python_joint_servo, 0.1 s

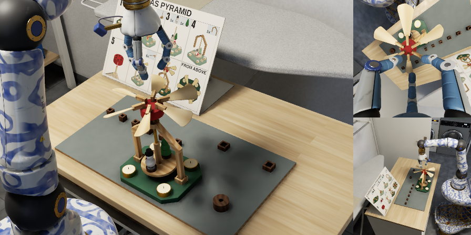R joints -12 9 -14 90 -3 86 -19, 453 -22 332, -7 -8 -99, 95 30 -9, 47, tips 0 -32 147, 27 15 147, -27 15 147. Torso joints 503. Base. Camera -375 -594 959, 67 41 -61, 47 -88 -8
arm.servo_j([-0.217, 0.150, -0.253, 1.565, -0.049, 1.499, -0.337])
arm.gripper.move(0.047)
arm.move_thumb(0.000, -0.032, 0.147)
arm.move_index(0.027, 0.015, 0.147)
arm.move_middle(-0.027, 0.015, 0.147)
torso.move(0.503)
base.move(0.000, 0.000, 0.000)

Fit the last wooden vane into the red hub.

arm.servo_j([-0.229, 0.104, -0.246, 1.562, -0.060, 1.549, -0.322])
arm.gripper.move(0.078)
arm.move_thumb(0.000, -0.050, 0.147)
arm.move_index(0.043, 0.025, 0.147)
arm.move_middle(-0.043, 0.025, 0.147)
